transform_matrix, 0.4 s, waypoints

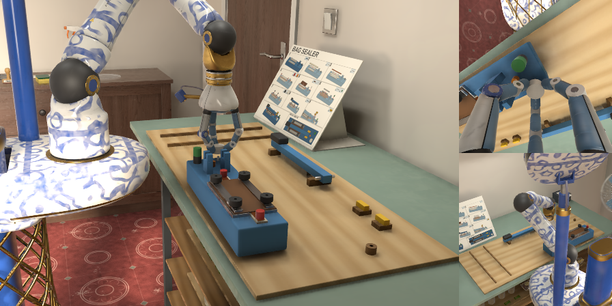R 365 -134 107, -1 0 -100, 87 50 0, 24, tips 0 -20 146, 17 10 146, -17 10 146. Base. Camera 12 -1195 470, 32 89 -32, 94 -33 2
matrix: -0.497 0.868 -0.005 0.365 0.868 0.497 0.002 -0.134 0.004 -0.004 -1.000 0.107; gripper: 0.024; thumb: 0.000 -0.020 0.146; index: 0.017 0.010 0.146; middle: -0.017 0.010 0.146
base: 0.000 0.000 0.000

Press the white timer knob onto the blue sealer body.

matrix: -0.493 0.870 -0.011 0.367 0.870 0.494 0.020 -0.133 0.022 0.001 -1.000 0.096; gripper: 0.009; thumb: 0.000 -0.010 0.141; index: 0.003 0.002 0.139; middle: -0.003 0.003 0.139
